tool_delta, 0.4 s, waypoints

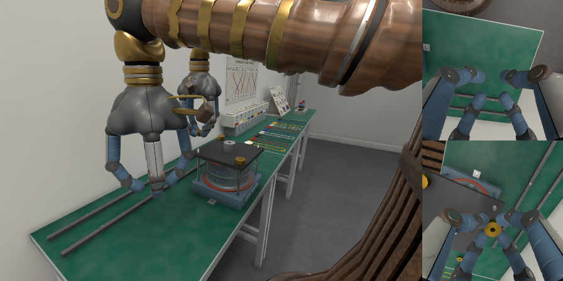R -34 182 594, 0 100 1, -58 0 82, 24, tips 0 -22 178, 22 -1 178, 0 22 178, -21 0 178. L -108 202 323, 0 100 0, 37 0 -93, 38, tips 0 29 179, 29 -1 179, 0 -29 179, -29 0 179. Camera 1205, 0 34 94, 100 -1 0

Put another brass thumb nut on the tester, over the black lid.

R511495513500501502485t500508495i487499493m501488494r514501493 L501500500500500500501t500500501i500500500m500500500r500500500
